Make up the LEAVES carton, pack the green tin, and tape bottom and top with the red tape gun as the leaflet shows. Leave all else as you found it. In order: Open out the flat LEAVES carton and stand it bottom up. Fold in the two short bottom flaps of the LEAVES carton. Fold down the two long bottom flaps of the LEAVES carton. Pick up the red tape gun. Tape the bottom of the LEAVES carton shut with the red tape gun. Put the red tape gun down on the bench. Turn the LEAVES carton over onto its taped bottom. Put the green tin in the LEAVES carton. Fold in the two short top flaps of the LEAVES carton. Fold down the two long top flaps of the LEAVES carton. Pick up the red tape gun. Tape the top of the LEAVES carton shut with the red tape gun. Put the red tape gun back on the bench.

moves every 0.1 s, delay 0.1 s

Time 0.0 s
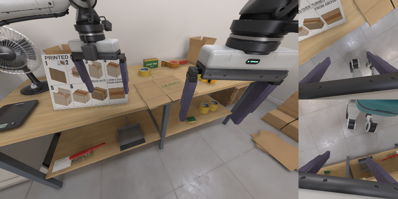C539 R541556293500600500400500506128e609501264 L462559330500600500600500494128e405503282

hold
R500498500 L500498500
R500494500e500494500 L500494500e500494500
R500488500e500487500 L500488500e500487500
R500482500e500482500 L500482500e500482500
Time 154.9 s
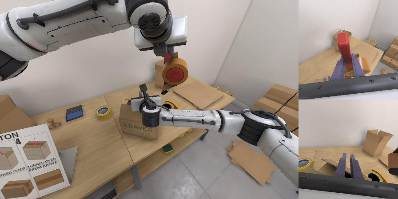C539 R491587368482531593598500518014e576562292 L521532356530550582595480477022e428515297

L524544493492499511500
L518537497494499514500
L512526498496499512500
L506515499497499508500
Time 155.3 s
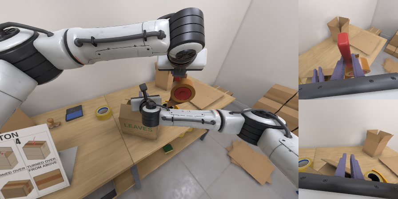C539 R491587368482531593598500519014e576561292 L533552352520562576598493480022e444518299

L501506500
hold
hold
L500498499500500499500
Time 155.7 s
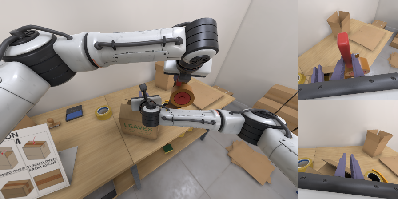C539 R491587368482531593598500519014e576561292 L534556353515566574598499481022e450519299

R500502500 L501500499
R500514497 L501511498500500499500
R500526494500499500500 L501523498500499499500
R499529493 L500526499e500510503
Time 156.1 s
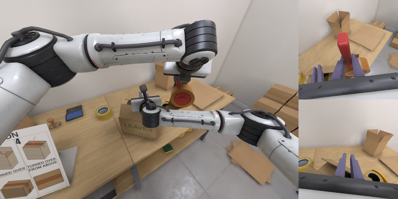C539 R491591368482531593598500519014e577565291 L535560352515566574598498481022e450522300

R500526495 L501522499e500508502
R500523500 L500518499e499508502
R501525505 L500518499e499509502
R500525502 L500517500e499509502
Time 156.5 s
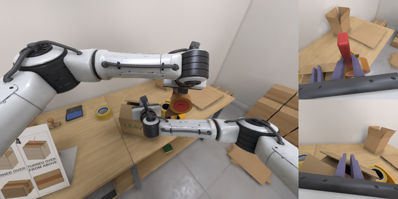C539 R491600367482530594598500519014e576568290 L535569352515565574598498482022e450525301

R499523497 L499514500e500506501
R498525493 L499511499
R499516495 L500508500
R499514495 L500505500
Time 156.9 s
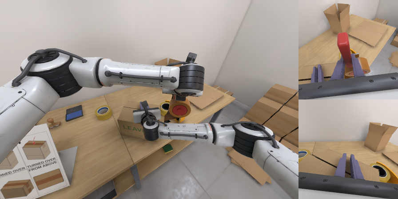C539 R491606368482530594598501519014e575572288 L535575352515566574598498482022e450527301

hold
hold
R499510496
hold
